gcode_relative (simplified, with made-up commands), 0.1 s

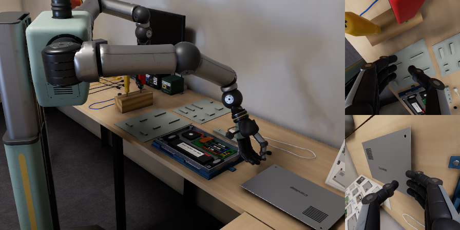R 711 -204 857, 33 -52 -78, -43 66 -62, 17, tips 0 -18 144, 23 16 146, 0 16 147, -23 16 146. L 358 378 954, 1 0 -100, 100 0 1, 24, tips 0 22 145, 23 -20 147, 0 -20 147, -23 -20 147. Base. Camera 197 -1235 1532, 17 89 -42, 98 -17 2

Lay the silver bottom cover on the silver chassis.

T1 G91 G1 X-3.4 Y1.8 Z-4.8 A0.0 B0.0 C0.0 S16.8
T2 G91 G1 X0.0 Y0.0 Z0.0 A0.0 B0.0 C0.0 S24.0
